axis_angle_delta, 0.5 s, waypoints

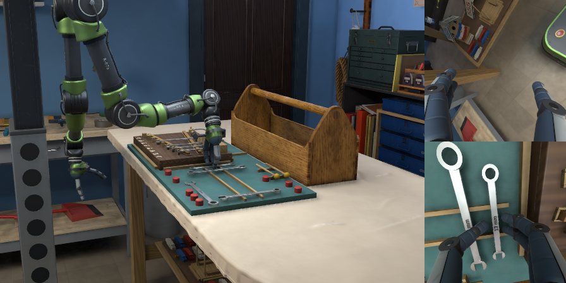R 527 -186 995, -1 10 -99, 0 99 10, 22, tips 0 -20 145, 12 19 147, -12 19 146. L 161 451 744, 54 2 -84, -74 -47 -49, 126, tips 0 75 145, 12 -74 147, -12 -74 147. Base. Camera -150 -1919 1528, 35 91 -23, 93 -36 0

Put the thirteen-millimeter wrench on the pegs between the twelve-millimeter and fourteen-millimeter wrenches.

right position: 0.0 0.0 -0.8; rotation: 0.25 -0.91 0.33 0.1; gripper: 0.8; thumb: 0.0 0.8 0.0; index: 0.0 -0.9 -0.1; middle: 0.0 -0.6 0.0
left position: 0.0 0.0 0.0
base: 0.0 0.0 0.0
